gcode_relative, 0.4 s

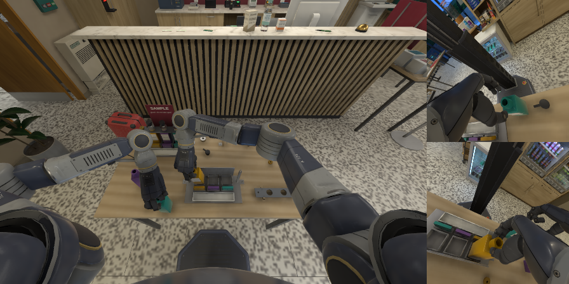R 385 86 164, 9 -9 -99, -98 17 -11, 18, tips 15 28 124, 24 59 125, 6 62 125, -10 43 56, -22 42 51. L 278 220 167, 0 0 -100, 97 26 0, 48, tips 15 -15 124, 24 -78 125, 7 -78 125, -10 -40 66, -21 -39 59. Base. Head 0 52. Camera 110 2 725, 61 0 -79, 0 -100 0

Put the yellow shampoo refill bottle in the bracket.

T1 G91 G1 X13.2 Y-12.8 Z-6.3 A4.6 B4.5 C0.2 S2.5
